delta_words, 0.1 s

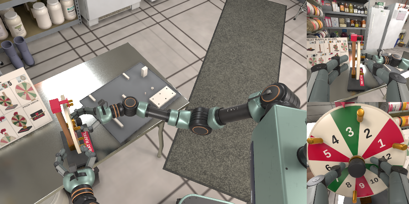R -249 917 530, -92 0 -39, -38 14 91, 58, tips 0 -38 146, 12 37 147, -12 37 146. L -201 776 338, -36 25 90, 93 0 37, 45, tips 0 32 145, 12 -31 146, -12 -30 146. Base. Camera 1127, 6 81 58, 100 -8 0

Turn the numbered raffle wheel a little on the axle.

R left 1 near 1 tipnear 9 tipright 4 open 1t500501500i500500500m500500500 L right 0 open 1t500500500i500500500m500501500
